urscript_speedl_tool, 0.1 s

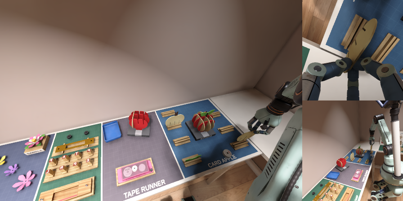R 545 546 361, 1 100 0, -24 0 97, 0, tips 0 -10 146, 6 4 145, -5 4 146. Base. Camera 689, 0 68 73, 100 0 0

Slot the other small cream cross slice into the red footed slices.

speedl(in_tool([0.205, 0.021, -0.042, 0.00, 0.03, 0.65]), a=5)
rq_move(255)
set_thumb([0.000, 0.000, 0.000])
set_index([0.000, 0.000, 0.000])
set_middle([0.000, 0.000, 0.000])
set_base([0.000, 0.000, 0.00])
